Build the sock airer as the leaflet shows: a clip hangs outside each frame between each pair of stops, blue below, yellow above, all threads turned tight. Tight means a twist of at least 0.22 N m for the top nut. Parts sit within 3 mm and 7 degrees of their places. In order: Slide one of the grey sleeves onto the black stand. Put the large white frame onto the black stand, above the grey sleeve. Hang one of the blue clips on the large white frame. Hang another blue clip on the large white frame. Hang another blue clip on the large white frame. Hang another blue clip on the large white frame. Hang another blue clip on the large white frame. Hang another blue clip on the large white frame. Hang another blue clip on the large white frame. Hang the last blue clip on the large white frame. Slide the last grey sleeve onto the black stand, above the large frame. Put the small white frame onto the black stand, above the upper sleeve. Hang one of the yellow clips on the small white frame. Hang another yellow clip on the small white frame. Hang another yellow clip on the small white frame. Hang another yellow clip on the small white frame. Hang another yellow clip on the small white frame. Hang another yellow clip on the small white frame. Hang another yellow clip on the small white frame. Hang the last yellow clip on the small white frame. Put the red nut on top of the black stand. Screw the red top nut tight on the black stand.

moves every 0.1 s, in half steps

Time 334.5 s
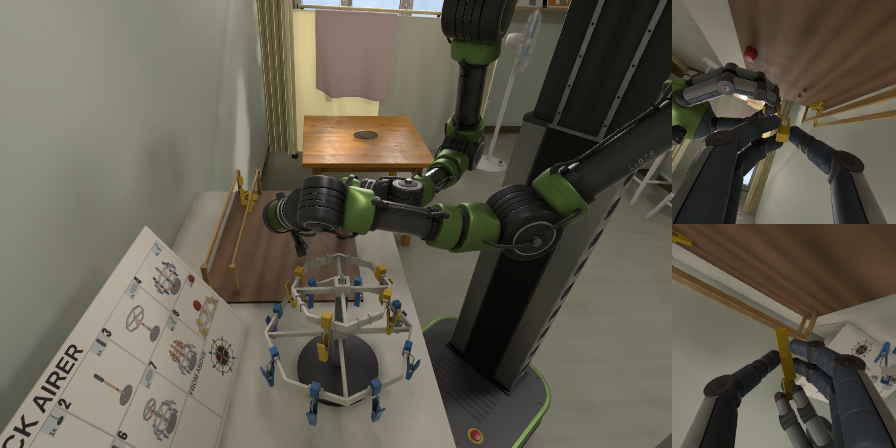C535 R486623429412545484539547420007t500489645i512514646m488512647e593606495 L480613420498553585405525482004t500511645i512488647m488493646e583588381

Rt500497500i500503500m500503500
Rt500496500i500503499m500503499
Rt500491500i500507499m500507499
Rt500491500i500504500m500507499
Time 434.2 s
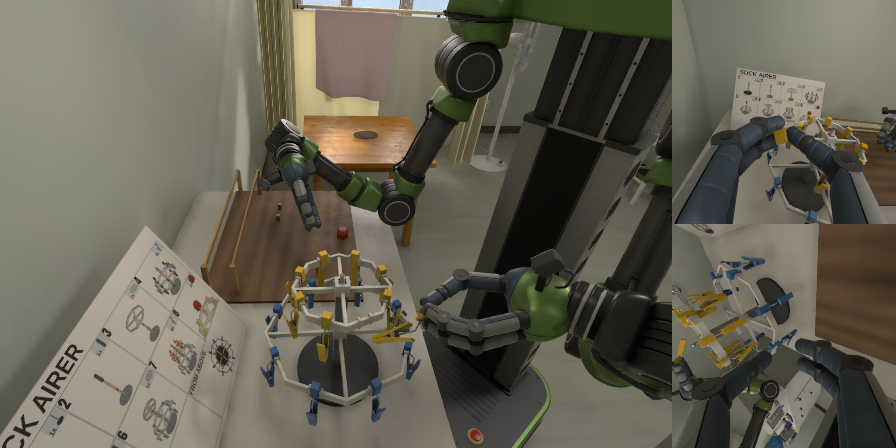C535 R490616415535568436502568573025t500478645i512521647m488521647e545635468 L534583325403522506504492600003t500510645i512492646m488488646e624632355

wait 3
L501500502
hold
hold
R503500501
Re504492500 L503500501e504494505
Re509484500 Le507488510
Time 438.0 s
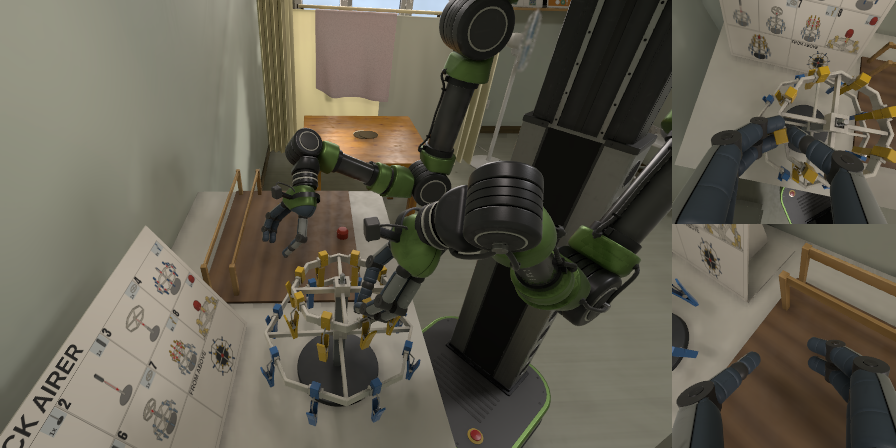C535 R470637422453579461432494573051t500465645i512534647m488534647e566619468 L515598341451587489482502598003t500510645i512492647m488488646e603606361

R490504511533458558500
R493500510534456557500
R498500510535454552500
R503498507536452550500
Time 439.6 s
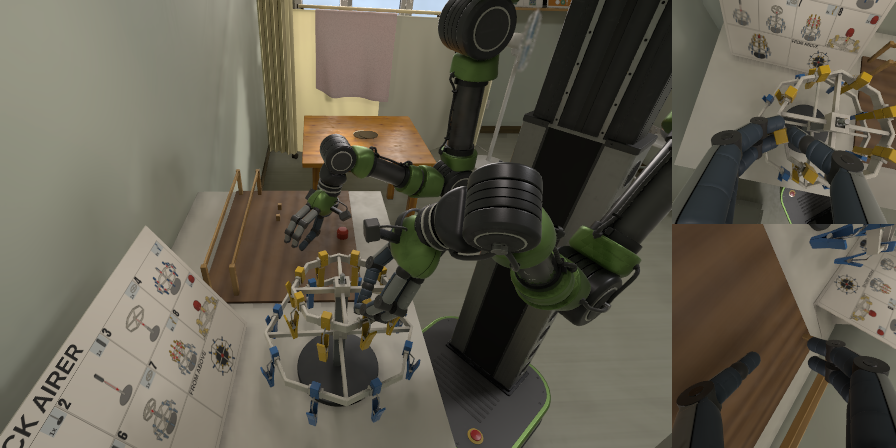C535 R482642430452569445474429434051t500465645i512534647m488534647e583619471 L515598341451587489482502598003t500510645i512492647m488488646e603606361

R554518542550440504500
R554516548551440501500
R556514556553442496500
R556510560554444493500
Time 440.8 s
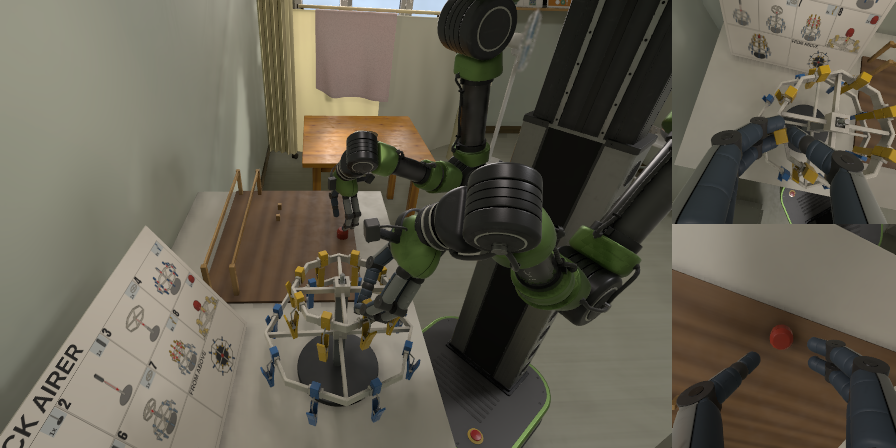C535 R509645461499600498549499413051t500465645i512534647m488534647e594617477 L515598341451587489482502598003t500510645i512492647m488488646e603606361

hold
hold
hold
hold
R503508501 L503500503
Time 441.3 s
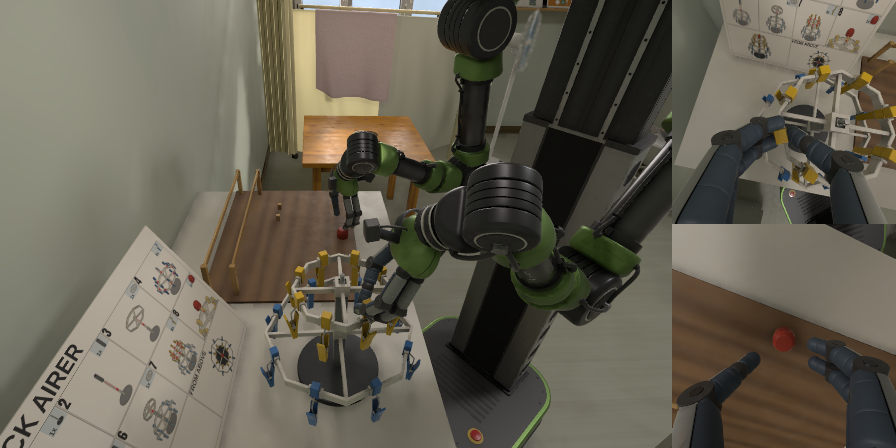C535 R509645461499600500549500413051t500465645i512534647m488534647e594617477 L515598341451587489482502598003t500510645i512492647m488488646e603606361

R503518501 L503502503
R503534503 L502506504500502500500
R503542501 L502510504
R503546501 L502514504
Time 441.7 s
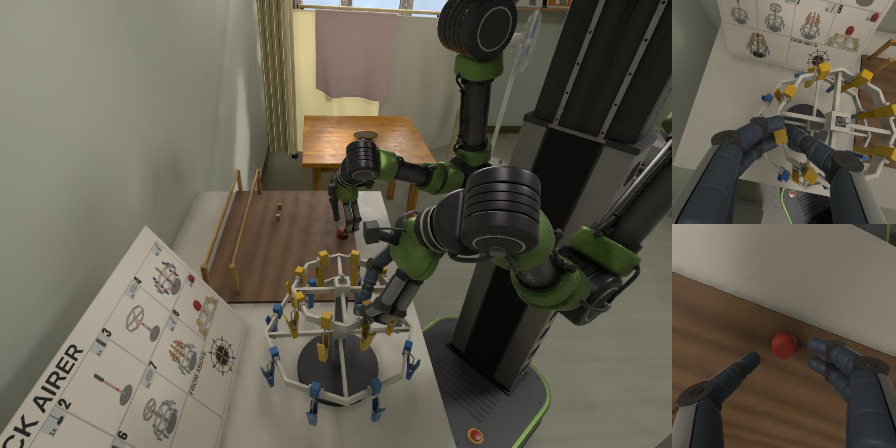C535 R509650462499600500549500413051t500465645i512534647m488534647e596616477 L515599342451587490483502599003t500510645i512492647m488488646e603606361

R503542501 L501518502500502500500
R503532501500500500500 L501518502
R503520501 L501518502
L503516503t500496498i500501499m500509496
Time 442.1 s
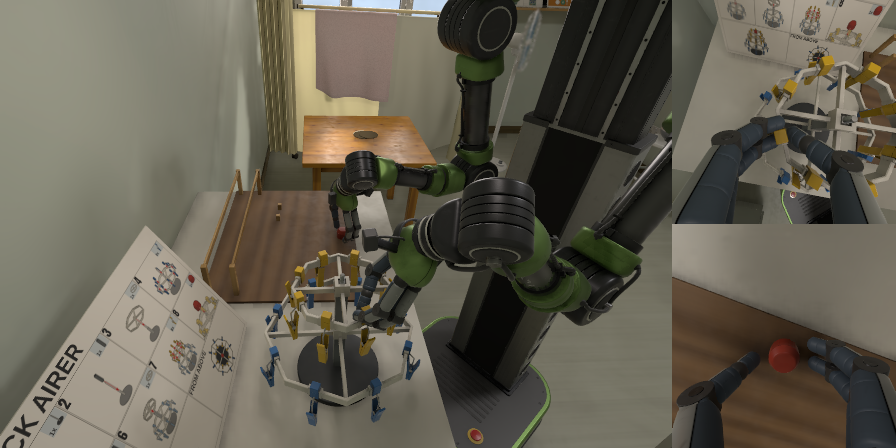C535 R509656462500600500549500413051t500465645i512534647m488534647e597616478 L515603342451587490484502599003t500511645i512492647m488488646e605607362

L503512501
L503506501
hold
hold
hold
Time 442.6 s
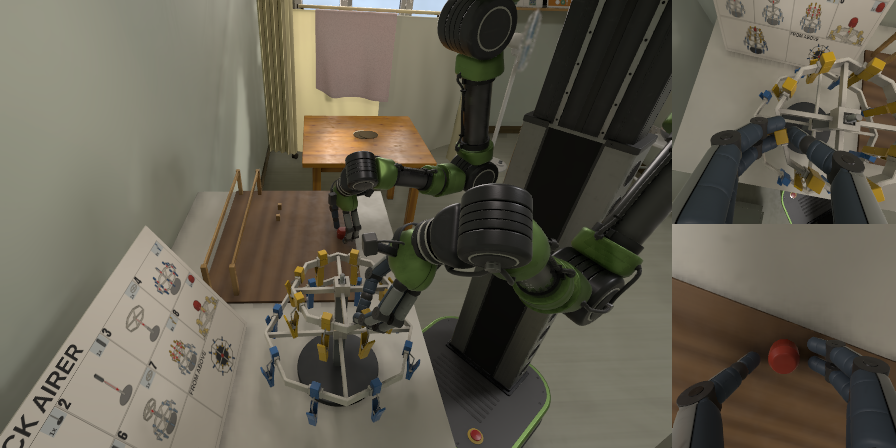C535 R509656462500600500549500413051t500465645i512534647m488534647e597616478 L515604342451587490484502599003t500511644i512493646m488488646e606608363

hold
hold
R501500502
hold
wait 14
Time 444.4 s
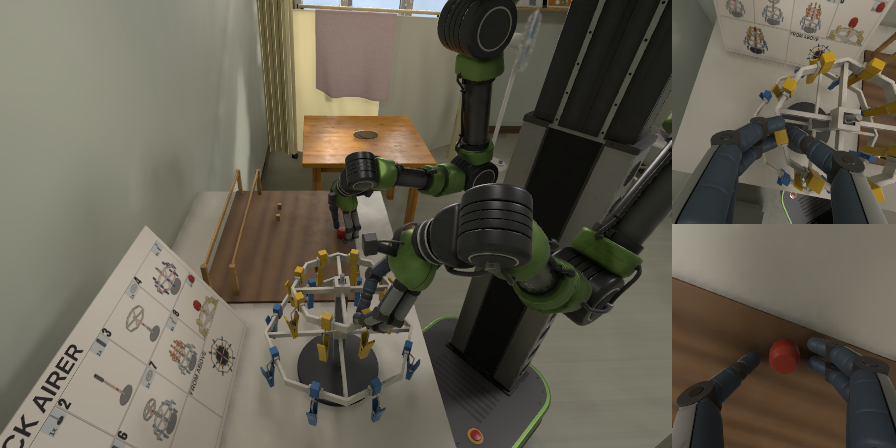C535 R509656462500600500549500413051t500465645i512534647m488534647e597616478 L515604342451587490484502599003t500511644i512493646m488488646e606608363

hold
hold
hold
hold
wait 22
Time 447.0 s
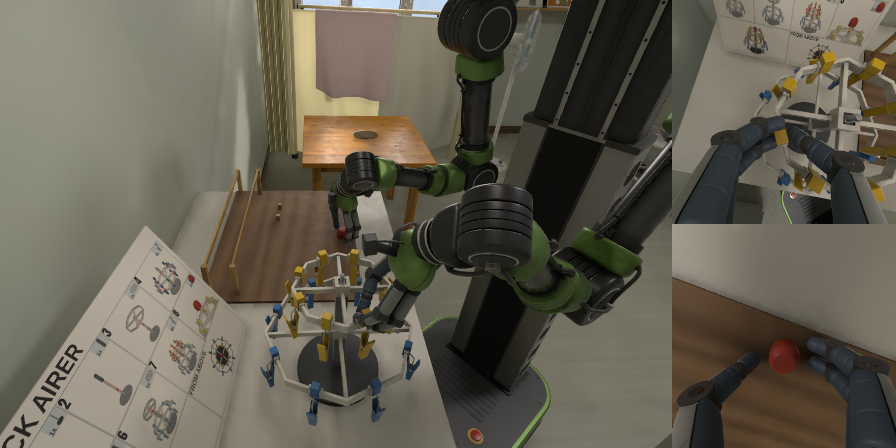C535 R509656462500600500549500413051t500465645i512534647m488534647e597616478 L515604342451587490484502599003t500511644i512493646m488488646e606608363

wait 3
Rt500504500i500496500m500496500 Lt500497499m500508497
Rt500505500i500495500m500495500 Lt500499500m500503499
Rt500505500i500495500m500495500 Lt500501500i500499500m500499500
Rt500505500i500495500m500495500 Lt500502500i500497500m500498500
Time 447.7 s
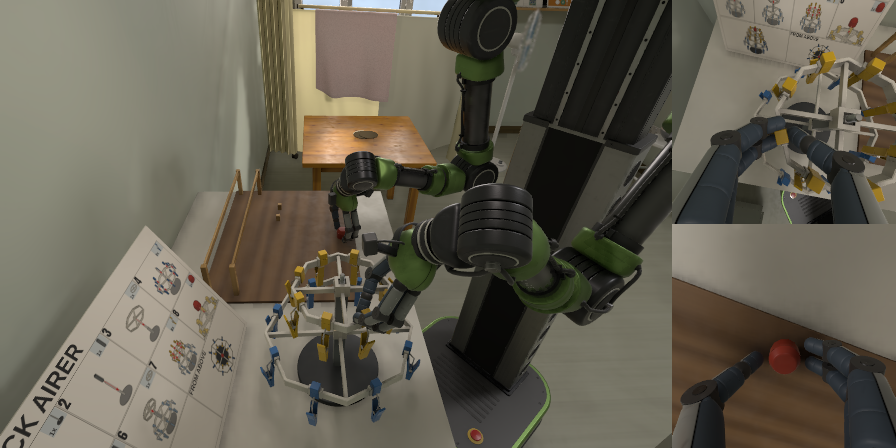C535 R509656462500600500549500413044t500469646i512530647m488530647e597616478 L515604342451587490484502599004t500511645i512493646m488488646e606608363

Rt500505500i500494500m500495500 Lt500503500i500496500m500497500
Rt500505500i500494500m500495500 Lt500504500i500495500m500496500
Rt500505500i500495500m500495500 Lt500509500i500488500m500491500
Rt500505500i500494500m500495500 Lm500494500
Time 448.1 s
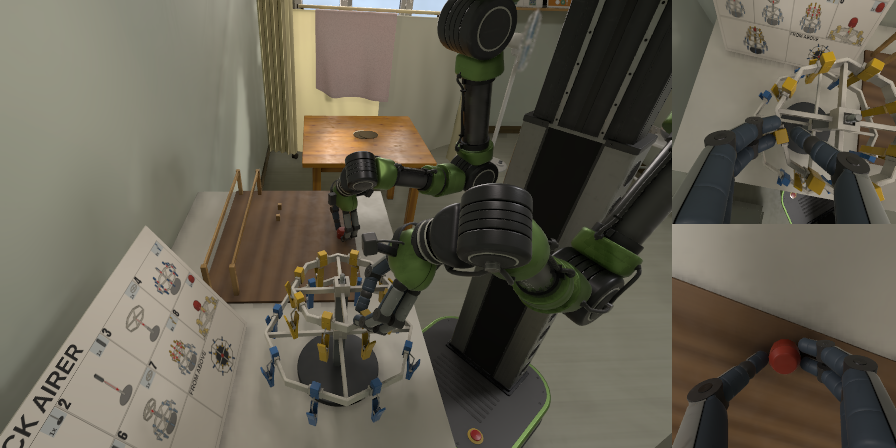C535 R509656462500600500549500413031t500475645i512523647m488524647e597616478 L515604342451587490484502599015t500517645i512486646m488483646e606608363

Rt500505500i500494500m500495500 Lt500506501i500492501
Rt500505500i500494500m500495500
Rt500503499i500498499m500498499 Lm500499501
Rt500507497i500495498m500494498
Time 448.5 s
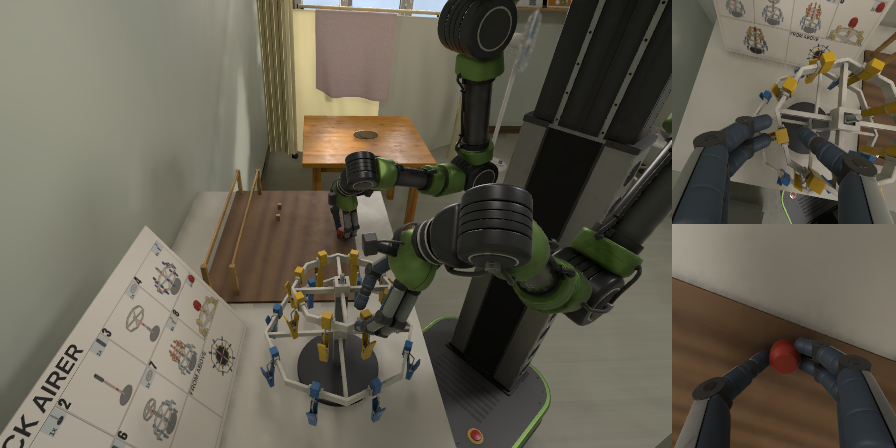C535 R509656462500600500549500413026t500478646i512520647m488522647e597616478 L515604342451587490484502599027t500523646i512479647m488478647e606608363

Rt500512495i500491496m500491496 Lm500499500
Rt500513495i500490496m500489496
R503498501i500490497
R503490501m500489497 L505492502
R503478501 L510484502
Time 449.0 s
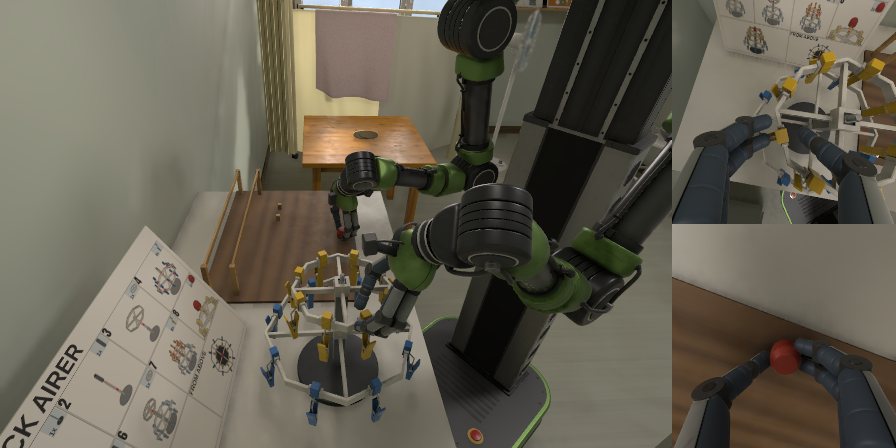C535 R509656462500600500549500413024t500479645i512519646m488521646e597616478 L515604342451587490484502599027t500523646i512479647m488478646e606608363

R500462500i500490497 L515474504
R500448500 L520468504
R490438493499496498500 L519470503
R480432485499492498500 L514476502
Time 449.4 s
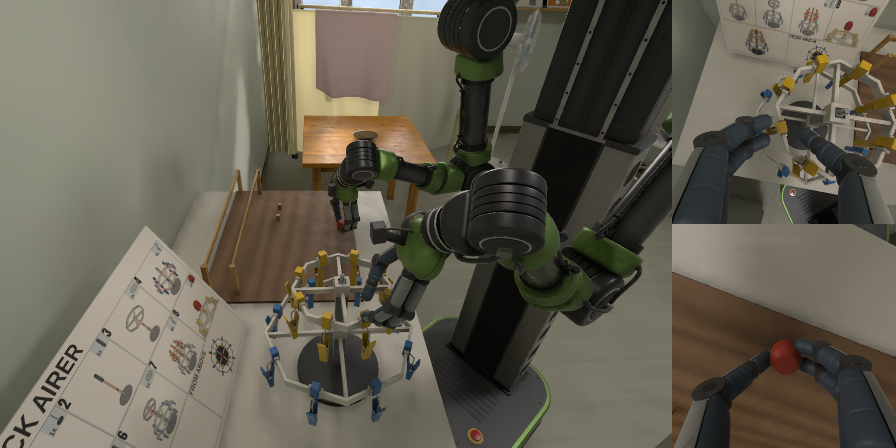C535 R509650462499600500549500413024t500479645i512519647m488521646e595617477 L518600343451587490484502599027t500523646i512479647m488478646e605607362

R453428464497484497500 L510486502
R428426442497476497500 L505492502
R409424425496470495500
R403424412496466495500
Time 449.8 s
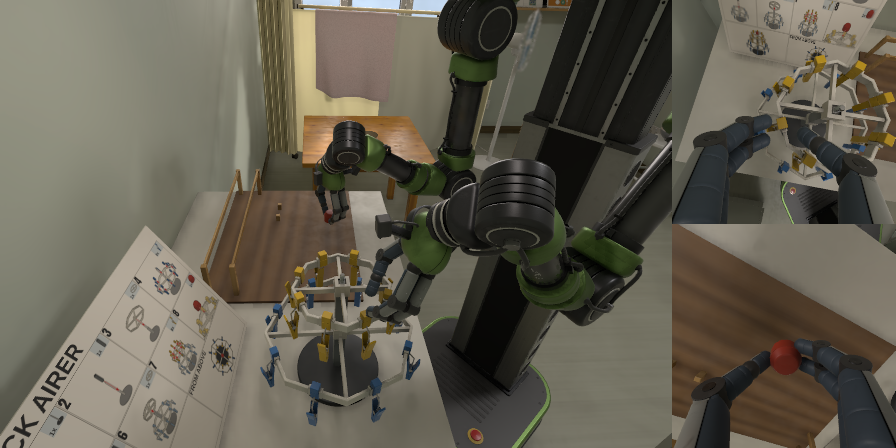C535 R500637455501600498558498418024t500479645i512519647m488521646e578619470 L519598343451587490484502599027t500523646i512479647m488478646e605607362

R407424401494462496500
R415426394494460496500
R425426387495458498500
R433426381495458498500
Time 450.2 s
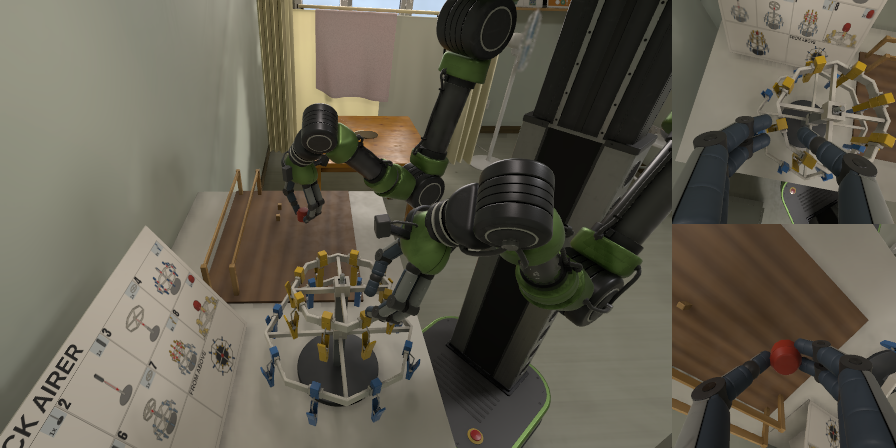C535 R482623435505600496577494436024t500479645i512519647m488521646e555617459 L519598343451587490484502599027t500523646i512479647m488478646e605607362

R443428374495456498500
R454430369495454498500
R468432365496452500500
R482432363496450500500
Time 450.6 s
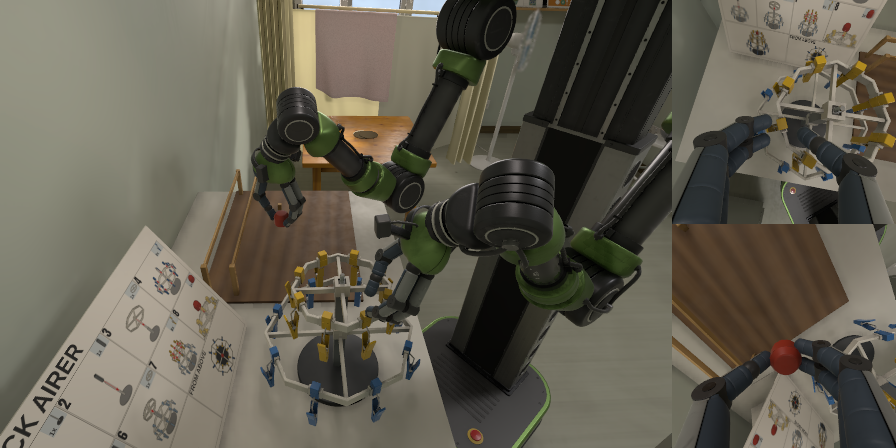C535 R473611412508600496591491459024t500479645i512519647m488521646e540609445 L519598343451587490484502599027t500523646i512479647m488478646e605607362

R499434360496448502500
R514436360496446502500
R532440361497442503500
R549444364497440503500
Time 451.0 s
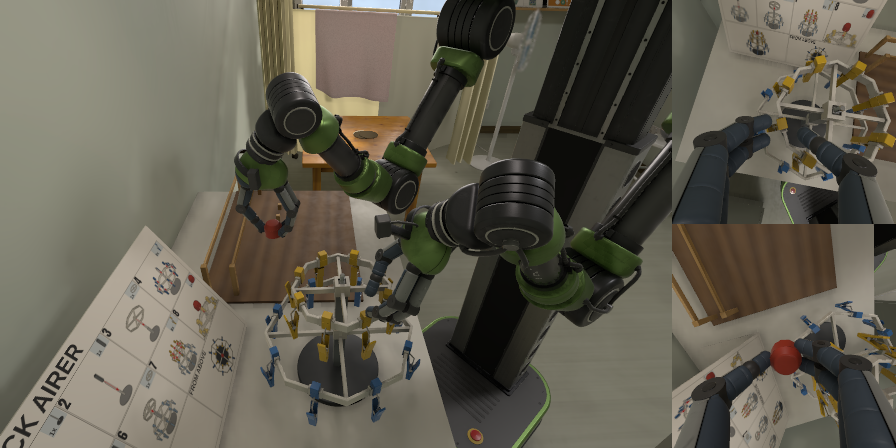C535 R474600388509600498599491491024t500479645i512519647m488521646e534601431 L519598343451587490484502599027t500523646i512479647m488478646e605607362

R570448372498436505500
R588452384498434505500
R609460401497430508500
R621468417495430509500
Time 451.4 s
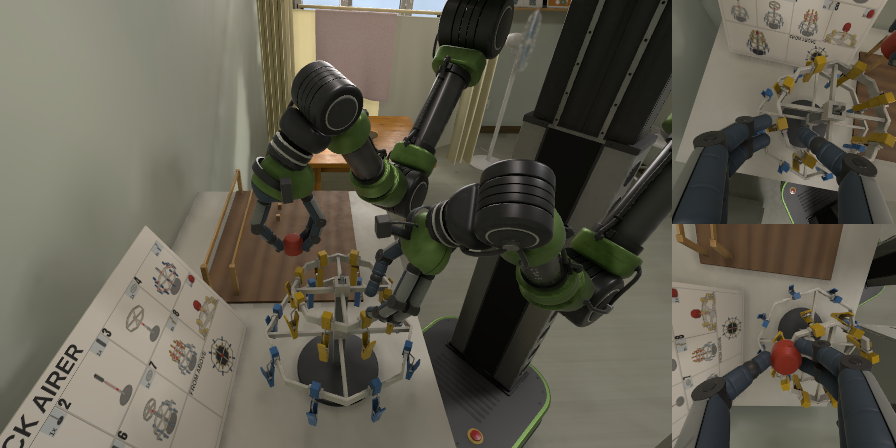C535 R486593369506600500597494525024t500479645i512519647m488521646e538597420 L519598343451587490484502599027t500523646i512479647m488478646e605607362

R616486441496438511500
R597504463497450508500
R562516483498470505500
R531522495498484501500
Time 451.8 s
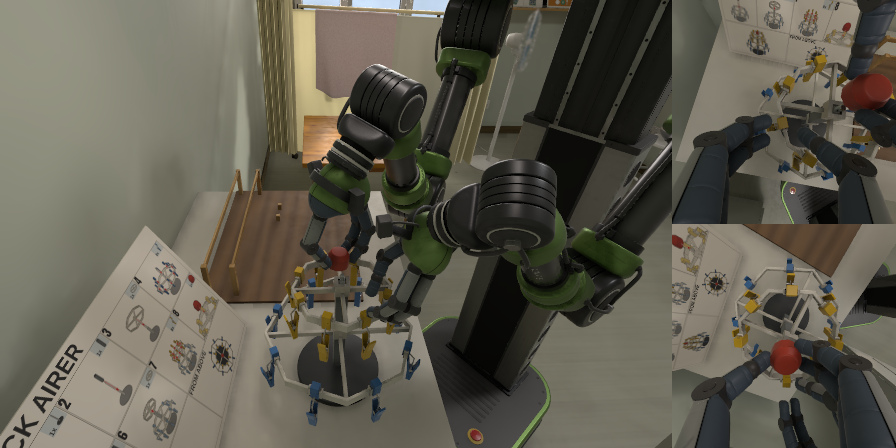C535 R505591358500600500581500559024t500479645i512519647m488521646e547600419 L519598343451587490484502599027t500523646i512479647m488478646e605607362

R509516500
hold
hold
hold
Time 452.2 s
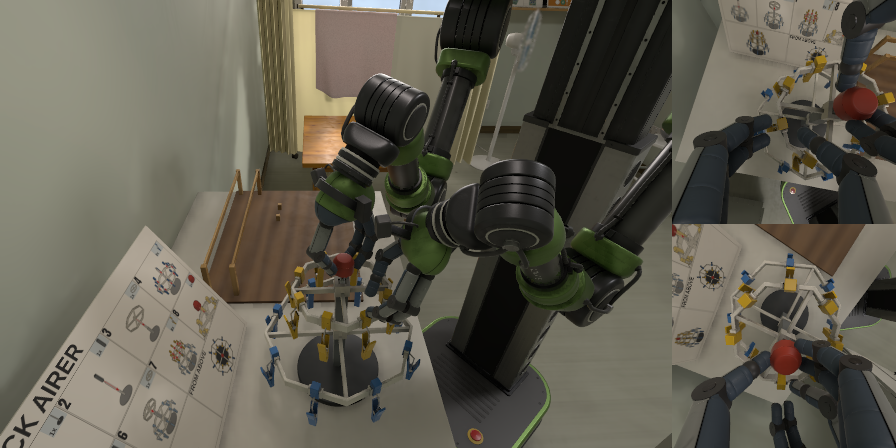C535 R506594358500600499579500561024t500479645i512519647m488521646e548601420 L519598343451587490484502599027t500523646i512479647m488478646e605607362

hold
hold
Re501494502 L501500502e503494501
R501500502e502492505 Le506490504
Re507486510 Le511486504
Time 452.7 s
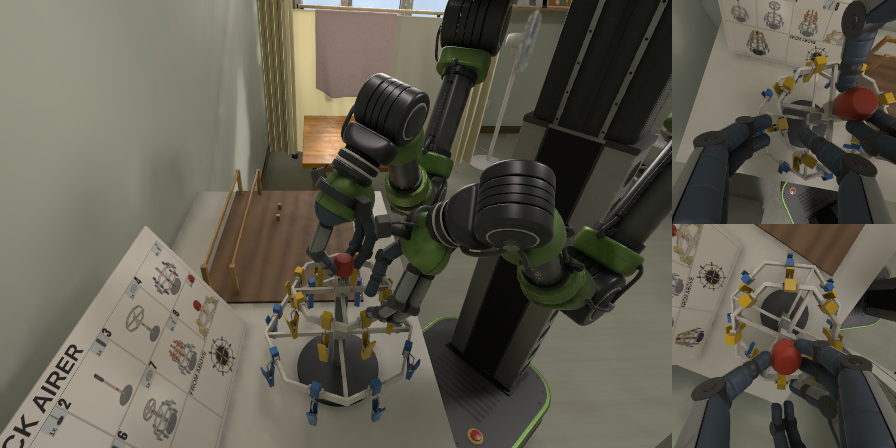C535 R506594358500600499580500561024t500479645i512519647m488521646e548601421 L519598343451587490484502599027t500523646i512479647m488478646e605606362

Re508484512 Le514482507
Re509480516 Le517478508
Re510476517 Le518474510
Re512474521 Le520470511
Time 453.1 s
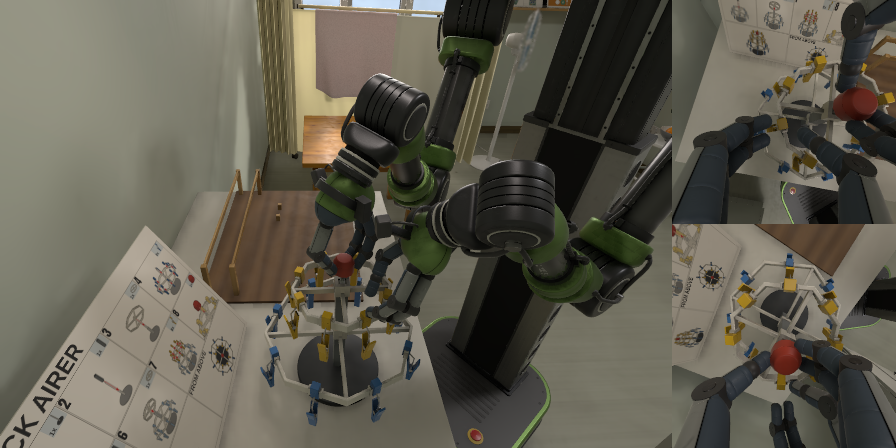C535 R506594358500600499580500561024t500479645i512519647m488521646e550598423 L519598343451587490484502599027t500523646i512479647m488478646e608603364

Rt500511497i500489496e512470523 Le523466512
Re513468525 L501500502e523462512
Re513464525 Le523460512
Re513464525 Le523460512
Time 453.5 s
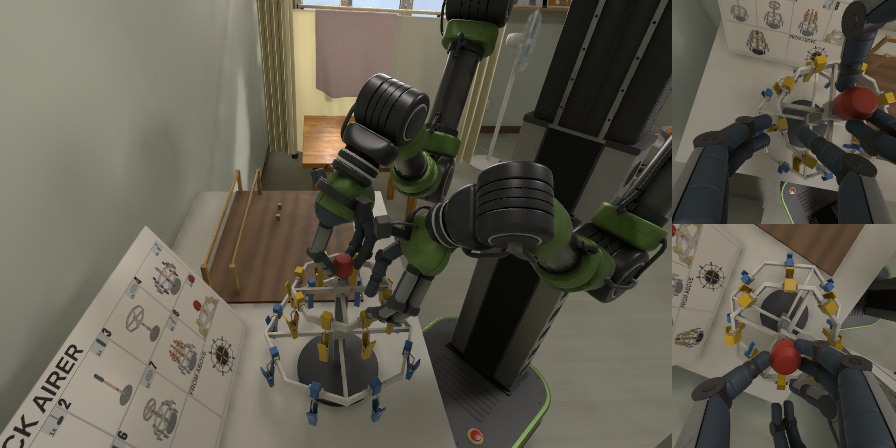C535 R506594358500600499580500561024t500479645i512519646m488521646e552593428 L519598343451587490484502599027t500523646i512479647m488478646e612597366

Re512462523 Le520458511
Re512462523 Le520458511
Re512460521 Le520456511
Re512460521 Le520456511
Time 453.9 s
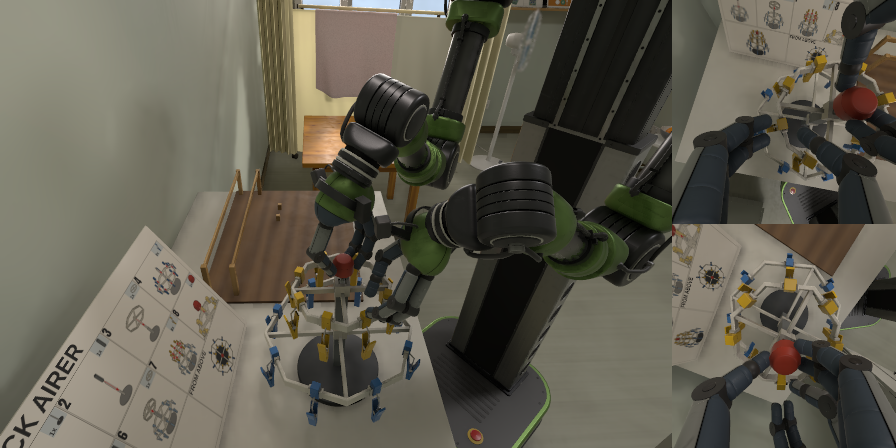C535 R506594358500600500580500561024t500479645i512519646m488521646e555586432 L519598343451587490484502599027t500523646i512479647m488478646e616589368

Re512458521 Le518456510
Re511458519 L503498501e517454508
Re510460517 Le515456509
Re508464514 Le511460506
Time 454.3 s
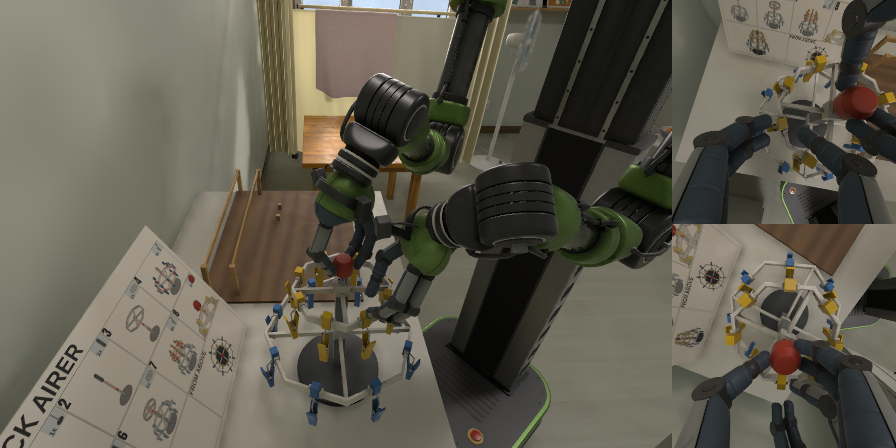C535 R506594358500600499580500561024t500479645i512519646m488521646e557579436 L519598343451587490484502599027t500523646i512479647m488478646e619582370

Re508468512 Le509466505
Re504474509 Le506472504
R501496502e502478505 L501496502e505476502
Re502484504 L501496502e503482501
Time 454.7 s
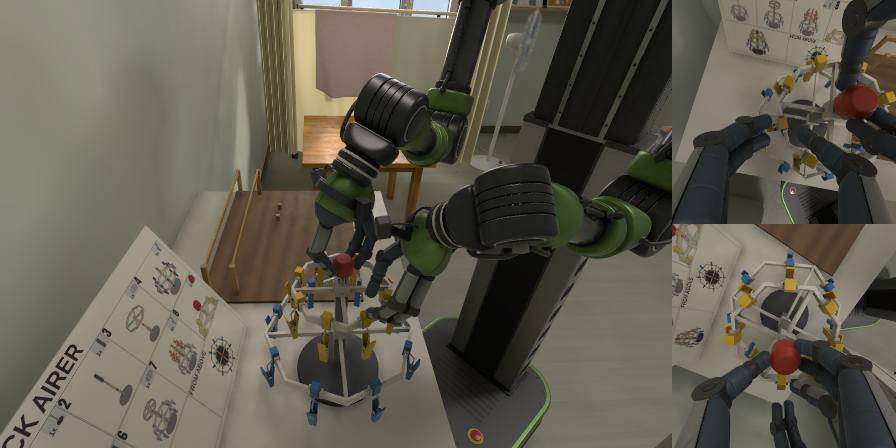C535 R506594358500600499580500561024t500479645i512519646m488521646e558574438 L519598343451587490484502599027t500523646i512479647m488478646e621576371

Le500488500
hold
hold
hold
L495482489495496504500t500503500i500496500m500497500
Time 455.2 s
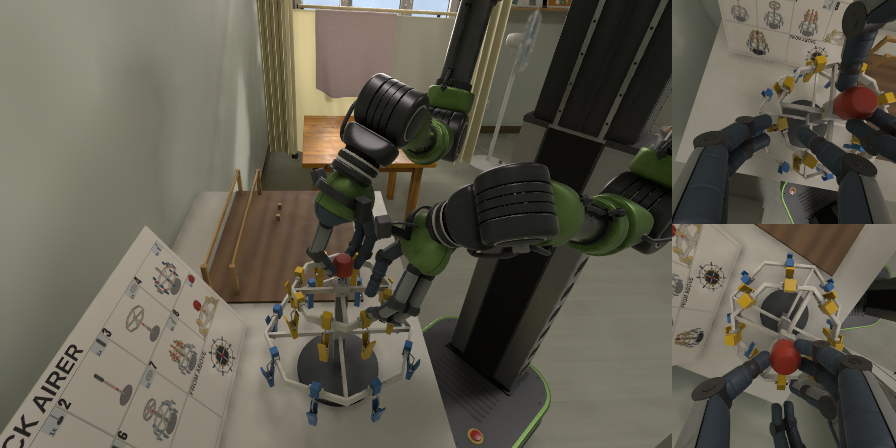C535 R506594358500600499580500561024t500479645i512519646m488521646e558573438 L519598343451587490484502599027t500523646i512479647m488478646e621575371

L488464473489492509500
Rt500512496i500491497 L483434446479484516500i500497500
L482414427469480518500
L503408420457474517500
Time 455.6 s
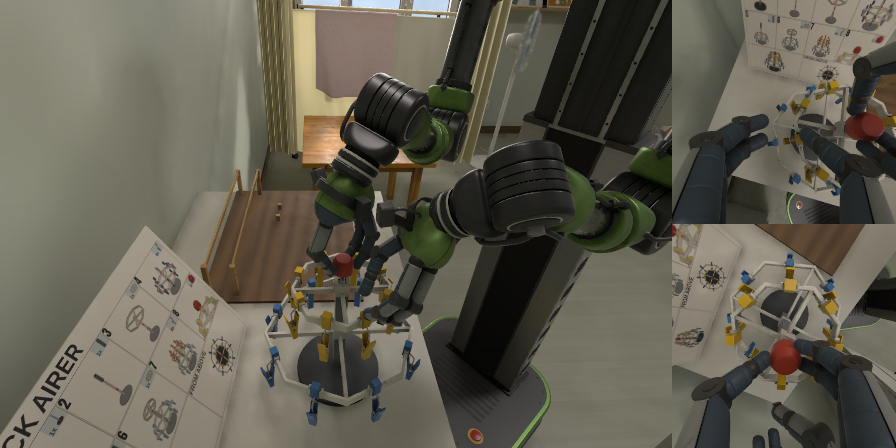C535 R506594358500600499580500561024t500479645i512519646m488521646e558573438 L517591336447583481478508597033t500526646i512475647m488475646e620575370

L532420424450474511500
L571458448450476496500
L601500476454480481500
L617542507462486469500
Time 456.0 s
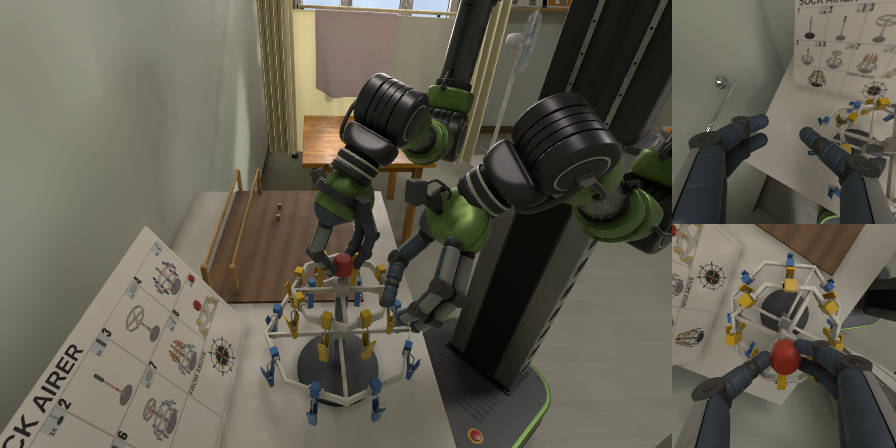C535 R506594358500600499580500561024t500479645i512519646m488521646e558573438 L525580323451570449463537586034t500526646i512475647m488475646e625576373

L622568528472492462500
L620582543479498457500
L617586551484500455500
L615588556483502453500
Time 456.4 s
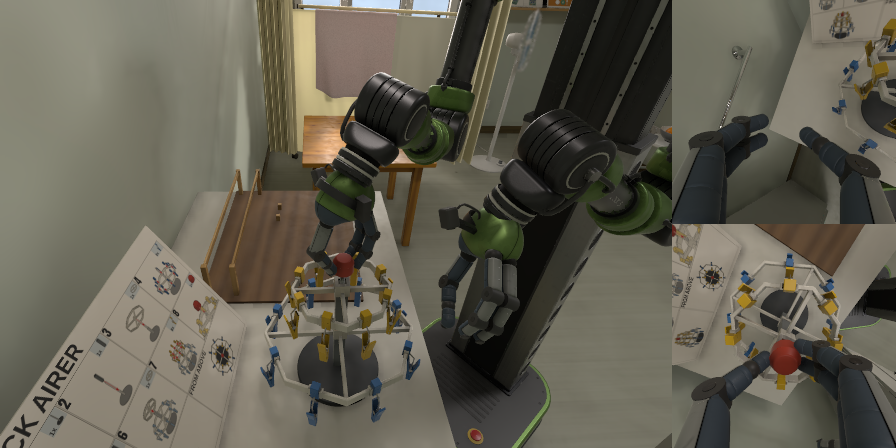C535 R506594358500600499580500561024t500479645i512519646m488521646e558573438 L544591327467571438470555578034t500526646i512475647m488475646e640579382

L614588558483506453500
L613590561480510450500
L608588561478514451500
L596590562470522452500
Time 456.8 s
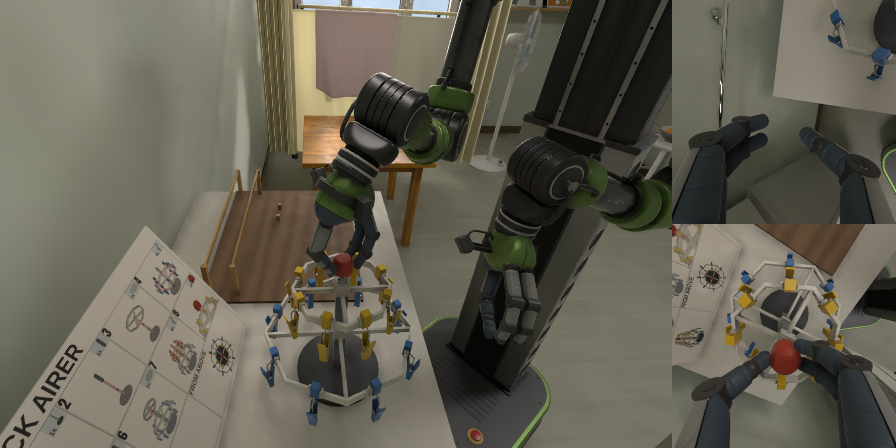C535 R506594358500600499580500561024t500479645i512519646m488521646e558573438 L566608338486570429495571571034t500526646i512475647m488475646e655579387

L574592563463532457500
L530588568460542470500
L488580571460550483500
L443566578464554499500
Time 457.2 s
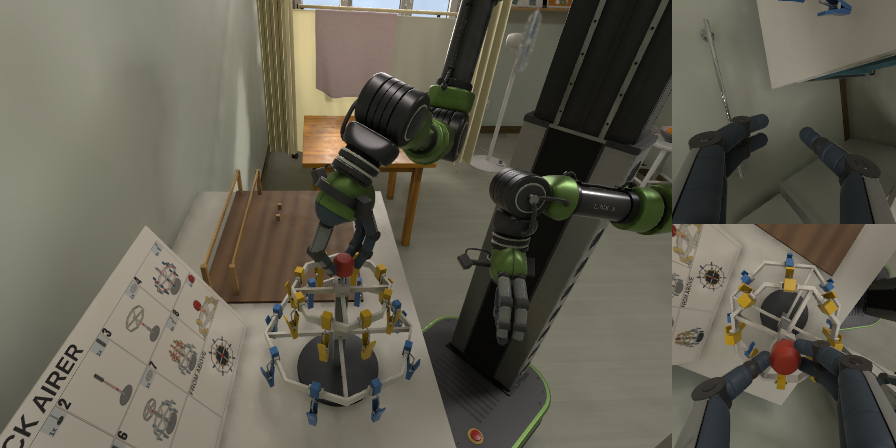C535 R506594358500600499580500561024t500479645i512519646m488521646e558573438 L574623349482554418524583550034t500526646i512475647m488475646e666577384

L416554586469556509500
L398540596477554517500
L395528604486552522500
L396518610491548524500
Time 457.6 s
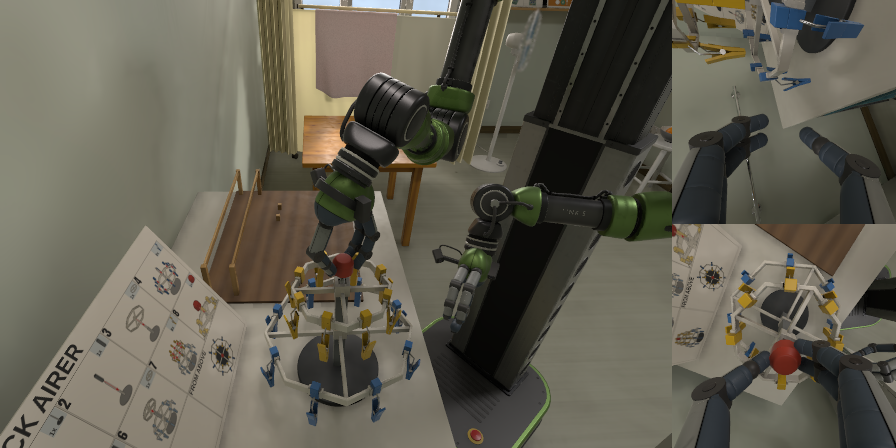C535 R506594358500600499580500561024t500479645i512519646m488521646e558573438 L557631365452538421530592526034t500526646i512475647m488475646e660578380

L400512613495546524500
L408508607499542522500
L417506592502536519500
L427506557502526514500
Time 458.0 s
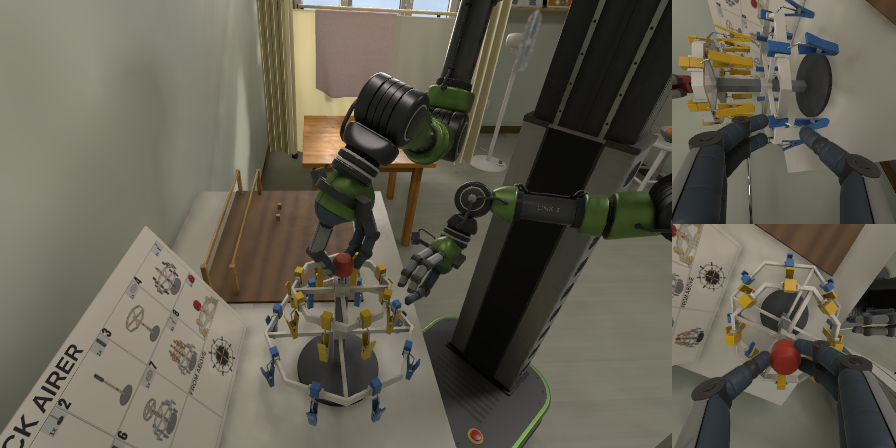C535 R506594358500600499580500561024t500479645i512519646m488521646e558573438 L540633384430528435523596517034t500526646i512475647m488475646e651579382

R503498501 L439506521502516510500
L454508494
L466508482
L477506484
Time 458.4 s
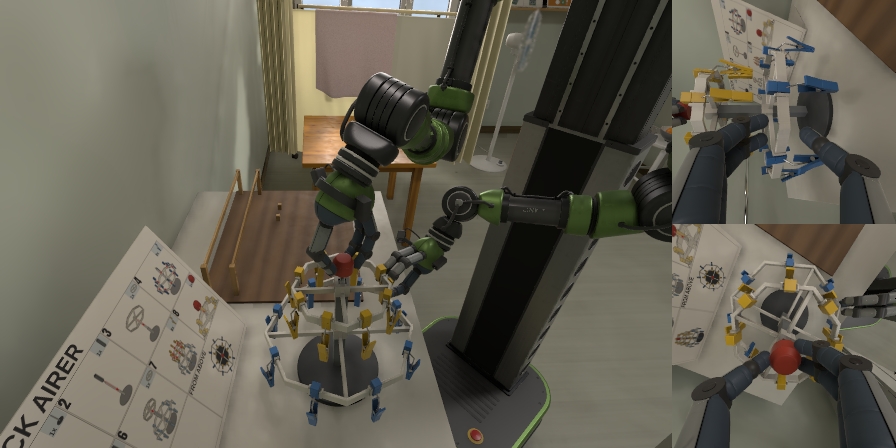C535 R506594358500600499580500561024t500479645i512519646m488521646e558573438 L531635385424526440520597516034t500526646i512475647m488475646e646579384

L486504489
hold
L499500498
hold
hold
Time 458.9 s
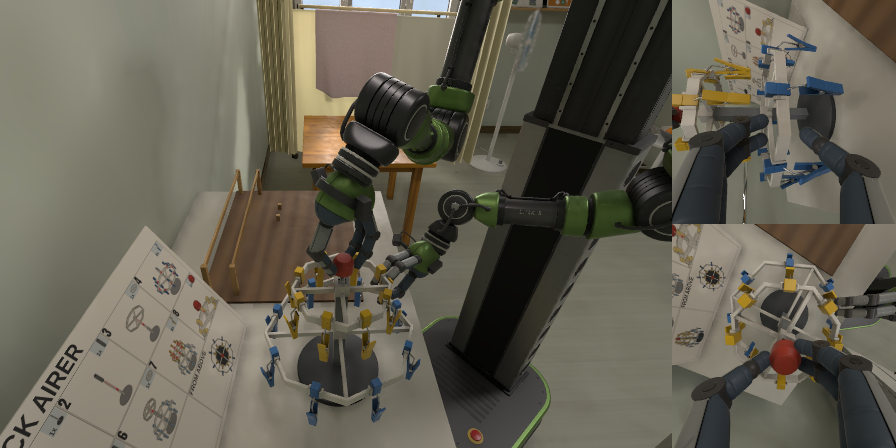C535 R506594358500600499580500561024t500479645i512519646m488521646e558573438 L529635384424526440520597516034t500526646i512475647m488475646e645579385

Lt500494500i500505500m500505500
hold
Lt500494500i500505500
Lt500494500i500505500m500505500
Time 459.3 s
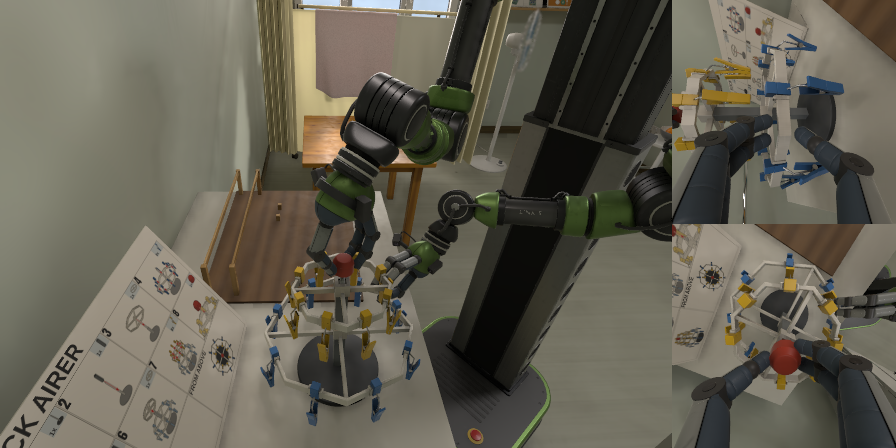C535 R506594358500600499580500561024t500479645i512519646m488521646e558573438 L529635384424526440520597516023t500520646i512480647m488480646e645579385

Lt500494500i500505500m500505500
Lt500494500i500505500m500505500
Lt500494500i500505500m500505500
Lt500499500i500505500m500505500
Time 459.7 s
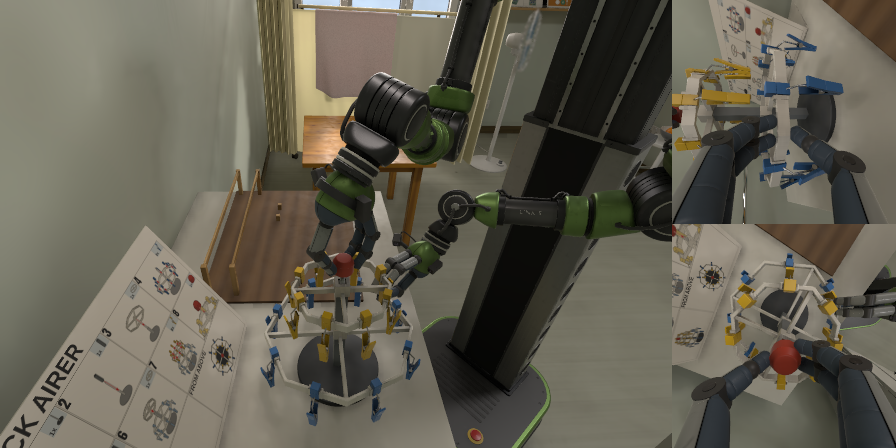C535 R506594358500600499580500561024t500479645i512519646m488521646e558573438 L529635384424526440520597516012t500514646i512484647m488485647e645579385

Li500501499m500505500
Lt500494498i500503499m500502499
Lt500488496i500506498m500504498
Lt500484493i500510496m500507496
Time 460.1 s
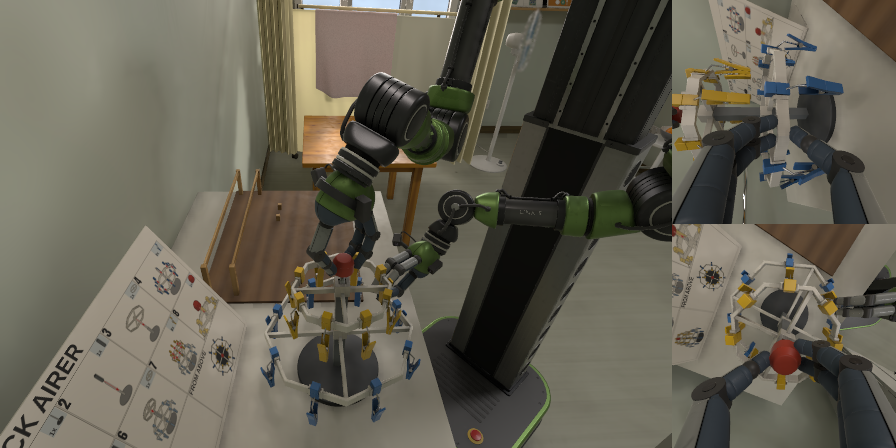C535 R506594358500600499580500561024t500479645i512519646m488521646e558573438 L529635384424526440520597516010t500513646i512485647m488486647e645579385

Li500511496m500509496
Li500512496m500510496
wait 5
L503498501500502500500
L504498500
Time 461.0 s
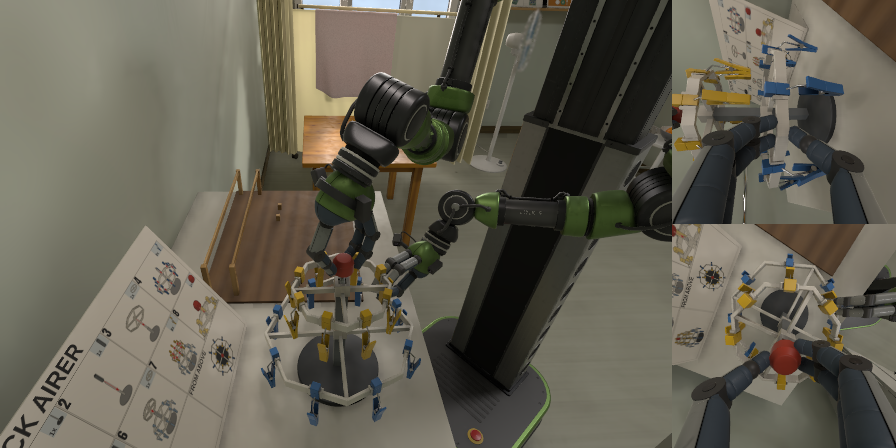C535 R506594358500600499580500561024t500479645i512519646m488521646e558573438 L529635384424526441520597516009t500512645i512485647m488486646e645579385

Ri500491498m500488496
L504500500500502500500
hold
hold
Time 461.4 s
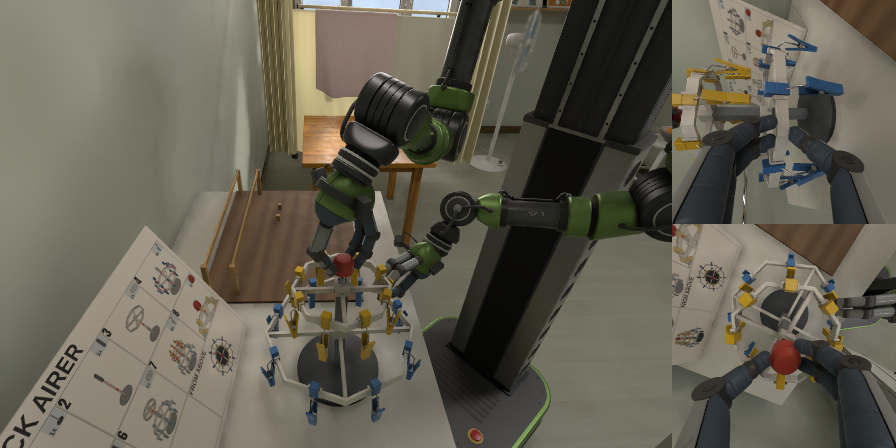C535 R506594358500600499580500561024t500479645i512519647m488521646e558573438 L529635383423526442520597516009t500512645i512485647m488486646e646579384

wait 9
L503498501
hold
hold
hold
hold
hold
Lt500488495i500513495m500511496
hold
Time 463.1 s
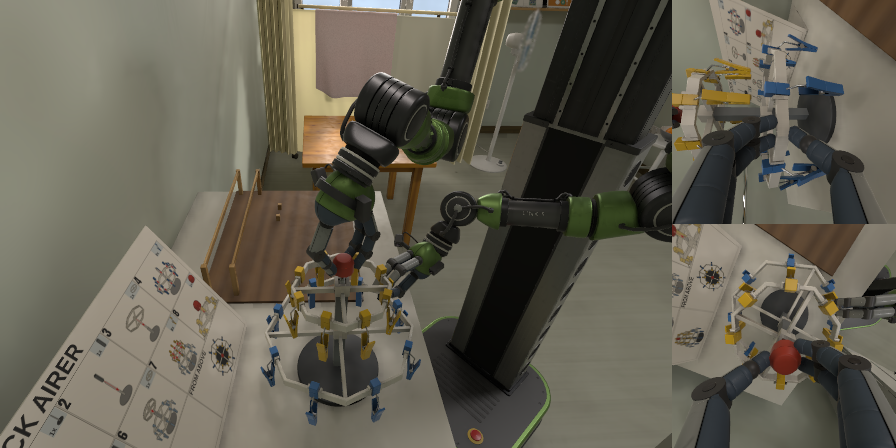C535 R506594358500600499580500561024t500479645i512519647m488521646e558573438 L529635383423526442520597516009t500512645i512485647m488486646e646579384

Lt500494498i500506498m500506498
Lt500499500i500500501m500499500
Lt500501500i500498500m500498500
Lt500502499i500497500m500497500
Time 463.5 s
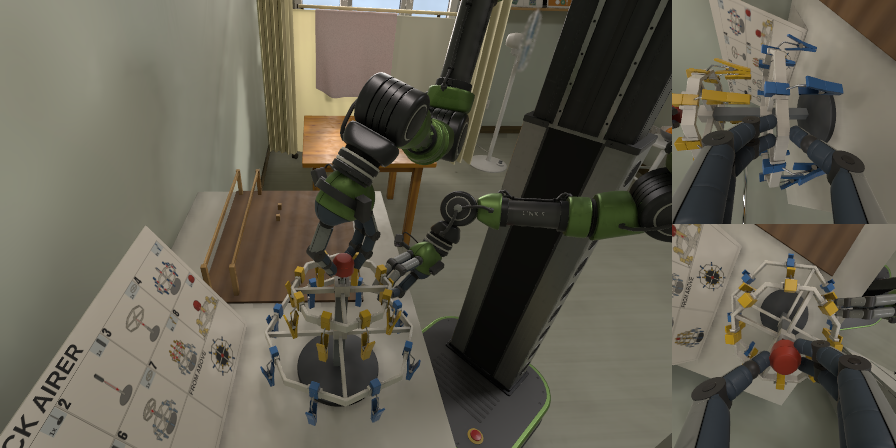C535 R506594358500600499580500561024t500479645i512519647m488521646e558573438 L529635383423526442520597516012t500513646i512484647m488485647e646579384

Lt500503499i500496499m500496500
Lt500509499i500492500m500492500
Lt500514500m500492500
Lt500510500i500495500
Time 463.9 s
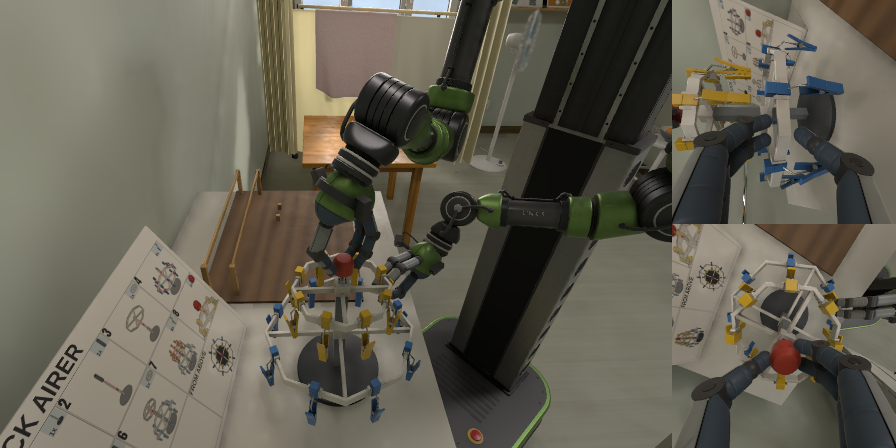C535 R506594358500600499580500561024t500479645i512519647m488521646e558573438 L529635383423526442520597516028t500522645i512477647m488478647e646579384

Lt500504500
hold
L506498504
L514494511
